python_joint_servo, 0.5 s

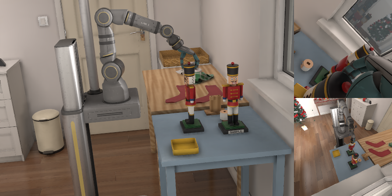R joints 11 -11 11 125 -5 30 11, 447 5 343, 0 0 -100, 99 -13 0, 49, tips 14 8 105, 18 69 105, 3 70 105. Torso joints 581. Base. Camera 138 -1852 822, 4 95 -32, 99 -7 -8
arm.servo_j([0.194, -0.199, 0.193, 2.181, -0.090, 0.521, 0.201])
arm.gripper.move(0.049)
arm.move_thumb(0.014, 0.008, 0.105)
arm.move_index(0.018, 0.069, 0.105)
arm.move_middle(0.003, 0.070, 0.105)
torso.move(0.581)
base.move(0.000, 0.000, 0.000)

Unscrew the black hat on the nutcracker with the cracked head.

arm.servo_j([-0.028, 0.027, -0.290, 1.950, 0.715, 0.999, -1.487])
arm.gripper.move(0.035)
arm.move_thumb(0.012, 0.030, 0.101)
arm.move_index(0.017, 0.054, 0.103)
arm.move_middle(0.004, 0.061, 0.104)
